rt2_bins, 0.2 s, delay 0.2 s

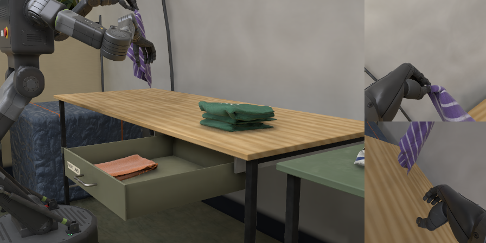R 478 -146 989, 15 9 -98, 85 49 17, 50, tips 15 14 124, 21 79 125, 4 80 125, -13 80 121, -28 82 109. L 589 136 1258, 73 -15 -67, -65 14 -74, 0, tips 15 -40 125, 22 -52 126, 4 -45 124, -13 -47 122, -28 -49 109. Base. Camera -437 -1892 1062, 54 83 -18, 84 -55 0

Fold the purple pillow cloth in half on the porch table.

0 128 128 128 128 128 128 123 128 128 128 128 128 128 128 128 128 128 128 128 128 128 128 128 128 128 128 128 128 255 128 128 128 128 128 128 128 128 128 128 128 128 128 128 128 129 102 128
